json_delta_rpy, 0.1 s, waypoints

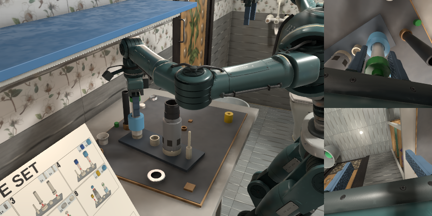R 309 -298 1191, 0 0 -100, 0 100 0, 110. L 539 282 980, 0 0 -100, 60 -80 0, 44. Base. Camera 67 1016 1427, 40 -79 -46, -89 -45 -1

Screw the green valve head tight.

{"right": {"position": {"x": -0.2, "y": 1.0, "z": -0.4}}, "left": {"position": {"x": 0.2, "y": 0.1, "z": 0.7}, "rotation": {"roll": 0.0, "pitch": 0.0, "yaw": -0.2}, "grip": 0.28}, "base": {"forward": 0.2, "left": -0.1, "turn_left": 0.0}}
